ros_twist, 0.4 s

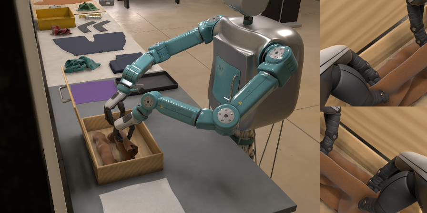R 610 -70 953, -2 21 -98, 99 11 1, 12, tips 17 27 125, 22 54 126, 9 54 127. L 609 53 951, -1 -21 -98, -100 9 -1, 12, tips 17 -28 125, 21 -55 126, 9 -55 126. Base. Camera 874 1184 1736, -31 -82 -48, -94 35 0

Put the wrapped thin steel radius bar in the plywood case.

right_twist: {linear: {x: -0.036, y: 0.001, z: -0.054}, angular: {x: 0.00, y: 0.00, z: 0.00}}
right_gripper: {position: 0.000}
right_thumb: {thumb_x: 0.000, thumb_y: 0.000, thumb_z: 0.000}
right_index: {index_x: 0.000, index_y: 0.000, index_z: 0.000}
right_middle: {middle_x: 0.000, middle_y: 0.000, middle_z: 0.000}
left_twist: {linear: {x: -0.033, y: 0.001, z: -0.053}, angular: {x: 0.00, y: 0.00, z: 0.00}}
left_gripper: {position: 0.000}
left_thumb: {thumb_x: 0.000, thumb_y: 0.000, thumb_z: 0.000}
left_index: {index_x: 0.000, index_y: 0.000, index_z: 0.000}
left_middle: {middle_x: 0.000, middle_y: 0.000, middle_z: 0.000}
cmd_vel: {linear: {x: 0.000, y: 0.000}, angular: {z: 0.000}}
